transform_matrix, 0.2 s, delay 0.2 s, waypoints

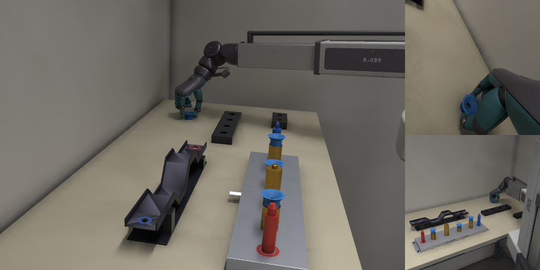R 794 142 836, 1 0 -100, 38 92 0, 17, tips 15 21 122, 15 69 123, 7 36 87, -8 32 78, -18 32 70. Base. Camera -15 1224 1214, 54 -78 -32, -81 -58 4
matrix: -0.924 0.382 0.008 0.794 0.382 0.924 0.002 0.142 -0.006 0.005 -1.000 0.836; gripper: 0.017; thumb: 0.015 0.021 0.122; index: 0.015 0.069 0.123; middle: 0.007 0.036 0.087; ring: -0.008 0.032 0.078; little: -0.018 0.032 0.070
base: 0.000 0.000 0.000

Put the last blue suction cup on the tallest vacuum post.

gripper: 0.012; thumb: 0.015 0.025 0.122; index: 0.015 0.066 0.123; middle: 0.007 0.037 0.087; little: -0.018 0.033 0.071
